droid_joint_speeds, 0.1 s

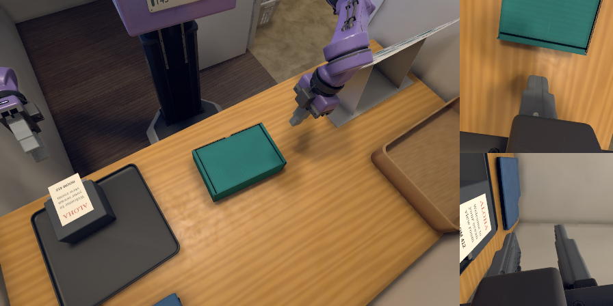R joints 47 128 78 132 85 -52 99, 359 -460 194, 98 18 -12, 9 17 98, 40. L joints 72 40 113 95 -58 -113 -2, 533 135 177, 0 -20 -98, -100 1 0, 0. Torso joints 766. Base. Camera 748 -216 713, -35 25 -90, 46 89 7

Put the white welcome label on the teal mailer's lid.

[-0.07, 0.13, 0.04, 0.11, 0.22, 0.05, 0.10, 0.58, 0.01, 0.00, 0.00, 0.00, 0.01, 0.00, 0.01, 1.00, -0.006, 0.000, 0.000, 0.00]
